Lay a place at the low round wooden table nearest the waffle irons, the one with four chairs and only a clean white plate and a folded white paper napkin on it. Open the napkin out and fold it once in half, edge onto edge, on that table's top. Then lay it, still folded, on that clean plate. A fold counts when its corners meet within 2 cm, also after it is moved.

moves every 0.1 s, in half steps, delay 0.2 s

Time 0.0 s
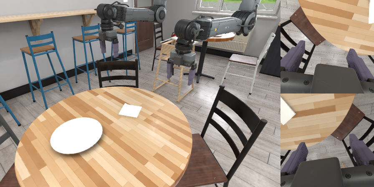C531 R453572476500600500424500564094e521526535 L541583416500600500423500564094e618528462

hold
L492488497499500503500
L482470492497500508500
L471450488494500511500
L466440485491500514500
L462432485491500516500
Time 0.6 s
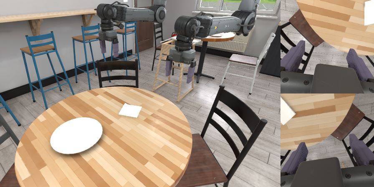C531 R453572476500600500423500564094e521526535 L536575414494600497424497564094e617527462

L461430483492500518500
L459428484490502519500
L459430484490502517500
L464438486493500516500
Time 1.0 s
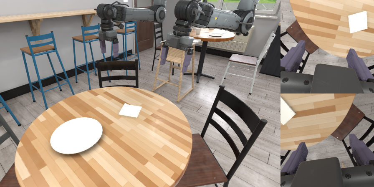C531 R453572476500600500423500564094e521526535 L527559410480597490425492565094e615527461

L471448488494500513500
L482466492495500509500
L492486497
hold
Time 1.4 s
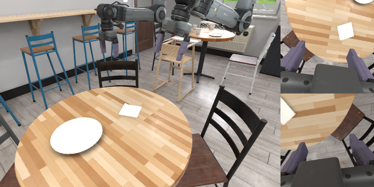C531 R453572476500600500423500564094e521526535 L522550408473595486426489566094e611526460

hold
B500500501
B500500509
B500501522
B500502537
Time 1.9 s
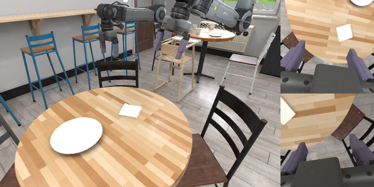C531 R454572475500600500423500564094e521526534 L523550407473595485425489565094e612526460

B499502551
B499502561
B499502567
B499503570
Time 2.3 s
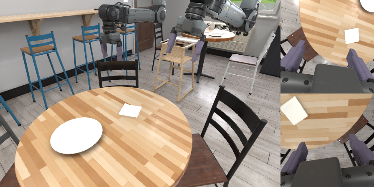C531 R462572455500600500414500552094e521526523 L541550398475595481416489553094e621526463

B499503571
B500503567
B500502560
B499502551
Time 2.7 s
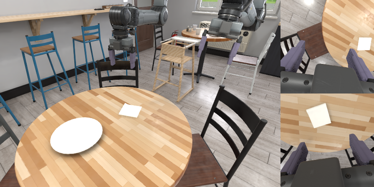C531 R483572425500600500405500530094e523526507 L572550389480595476406488532094e633526470

B499501539
B500501524
B500500509
hold
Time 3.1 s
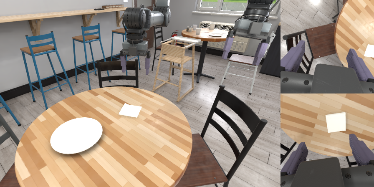C531 R493572414500600500402500520094e525526498 L586550387483595474403488523094e640526475

hold
hold
hold
hold
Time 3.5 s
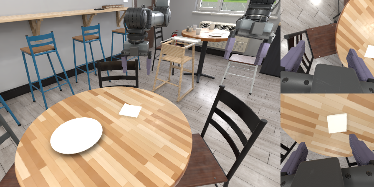C531 R493572414500600500402500521094e525526499 L586550387483595474403489523094e640526475

hold
R500502500 L500502500
R500512500e500512500 L500512500e500512500
R500524500e500526500 L500526500e500526500
R501536502e500538500 L501536502e500538500
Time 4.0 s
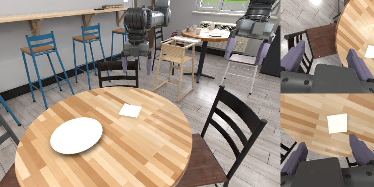C531 R493574414500600500402500521094e525527498 L586552387483595474403489523094e640527475

R500546500e500542500 L500544500e501542502
R500554500e500542500 L500554500e501544504
R500548500e500542500 L500550500e501542502
R500542500e500542500 L500542500e500542500
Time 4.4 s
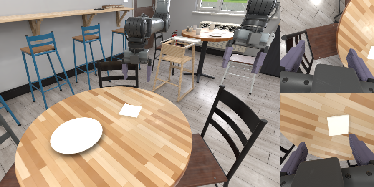C531 R493585414500600500402500520094e525536499 L586562387483595474403489523094e640535475

R500540500e500542500 L499538498e500542500
R500540500e500542500 L500540500e500542500
R500540500e500542500 L500540500e500542500
R500542500e500542500 L500544500e500542500
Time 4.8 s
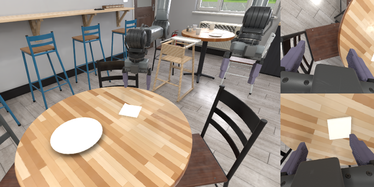C531 R493594415500600500402500521094e525545499 L586571387483595474403489523094e640545475

R500542500e500542500 L500542500e500542500
R500542500e500542500 L500542500e500542500
R500540500e500542500 L500540500e500542500
R500540500e500542500 L500540500e500542500
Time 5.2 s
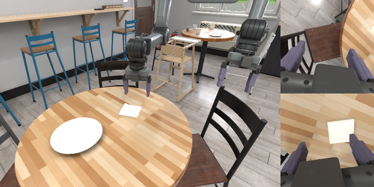C531 R493603414500600500402500521094e525554499 L586581387483595474403489523094e640554475

R500540500e500540500 L500540500e500542500
R500536500e500540500 L500536500e499540498
R500526500e499538498 L500526500e499536496
Re499522498 Le499522498
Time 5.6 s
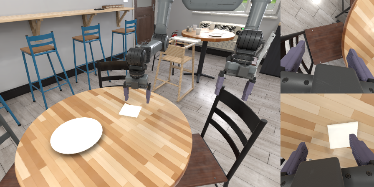C531 R493611415500600500402500521094e525563499 L586588387483595474403489523094e640563475

L500502500
hold
hold
hold
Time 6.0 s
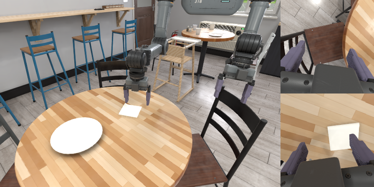C531 R493612414500600500402500520094e525566498 L586589387483595474403489523094e640566475

R500502500
R500502500500498500500
R498500501498494501500
R494496502497486499500
R493492503496476500500
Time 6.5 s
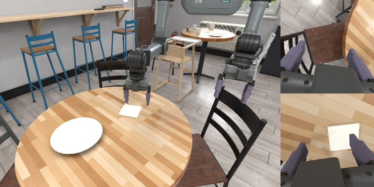C531 R493612415500600499401500517094e525566499 L586590387483595474403489523094e640566475

R489490504496468501500
R484490515496462501500
R481488523497454499500e507504512
R480486530500448500500
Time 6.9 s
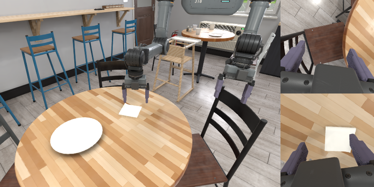C531 R490610417500600496400500491094e527567500 L586590387483595474403489523094e640566475

R475484534501444502500
R472486539501442502500e509502512
R471486542501440502500e508502514
R473486545501440502500e508504514
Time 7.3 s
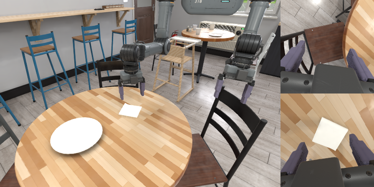C531 R484606425501600497413499450094e529567502 L586589387483595474403489523094e640566475

R473488545501440502500e510504513
R475488546501444502500e509502512
R477488544503448501500e506502510
R480490540503454503500
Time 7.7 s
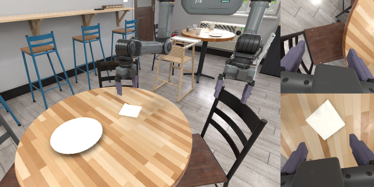C531 R478603435501600498443499418094e531568505 L586589387483595474403489523094e640566475

R484494535503460503500
R486494529503468501500
R490496523503476501500
R493496516501484502500
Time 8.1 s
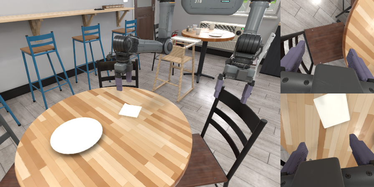C531 R475602441500600500466500406094e533568506 L586590387483595474403489523094e640566475

hold
R500500500500498500500
hold
R500500500
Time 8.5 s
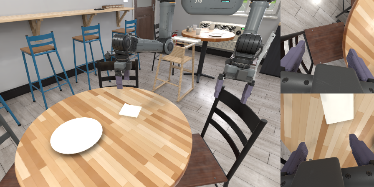C531 R474601443500600500473500404094e533568507 L586590387483595474403489523094e640566475

hold
R504518499500500500460
R513546495502500499460
R523570493502500499460
R527584491
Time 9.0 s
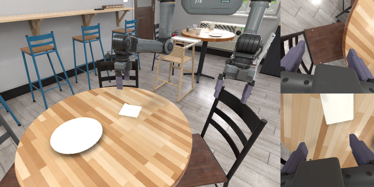C531 R475604443500600500473500404094e533569508 L586590387483595474403489523094e640566475

R526586490500498500460
R524580490500498500460
R517556493499500498464
R510524498
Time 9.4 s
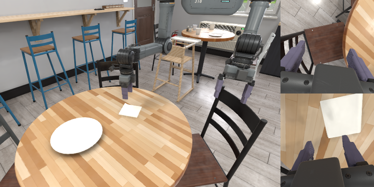C531 R481624441500600501474501403045e531569514 L586590387483595474403489523094e640566475

R502504499500500500500
hold
hold
R500500500
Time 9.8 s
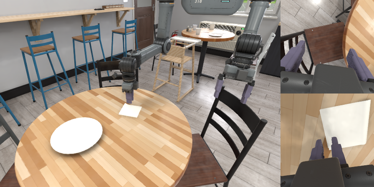C531 R482627440501600502474502403021e530569515 L586590387483595474403489523094e640566475

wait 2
R499520498
R499536498
R500530500
R500516500
